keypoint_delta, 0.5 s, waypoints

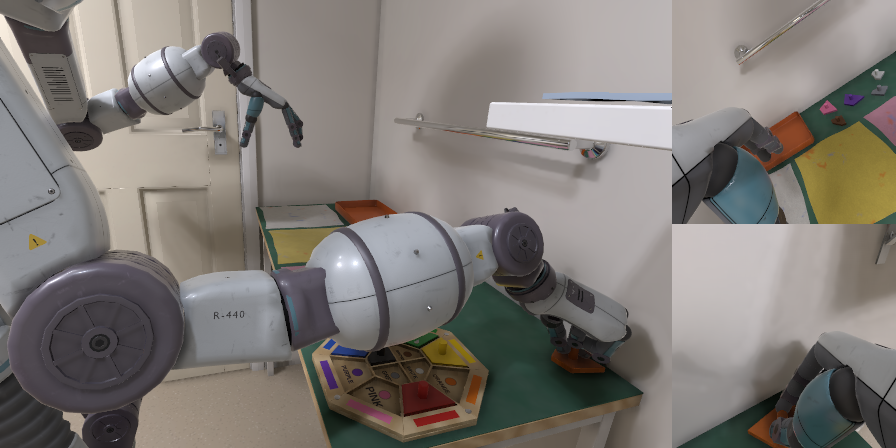R 386 358 499, 28 88 38, 83 -2 -55, 0, tips 22 43 153, 25 71 155, 9 55 80. L -172 113 1042, 0 100 0, -96 0 -29, 119, tips 21 14 152, 30 -130 154, 6 -130 154. Base. Camera 1128, 1 31 95, 100 -3 0

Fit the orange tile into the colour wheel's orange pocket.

R469460497509499497514498488t501505499i500496499m500501501 L500500500 B500500500
